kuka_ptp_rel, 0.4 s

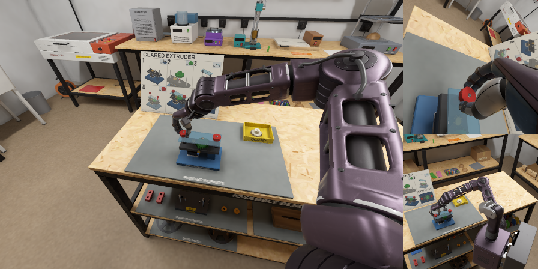R joints 120 47 -126 108 82 -42 40, 535 -144 127, 0 -1 -100, 91 42 0, 20, tips 11 23 104, 20 56 105, 5 57 105, -9 34 48, -18 34 44. Torso joints 604. Base. Head -24 42. Camera 128 -35 492, 68 -30 -67, -40 -92 0

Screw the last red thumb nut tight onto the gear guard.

PTP_REL {A1 -0.44, A2 -6.61, A3 1.54, A4 3.01, A5 -11.51, A6 -19.62, A7 41.04}
GRIP(5.6)
SET_ring({ring_x 0.5, ring_y 1.7, ring_z -1.5})
SET_little({little_x -0.3, little_y 0.9, little_z -0.8})
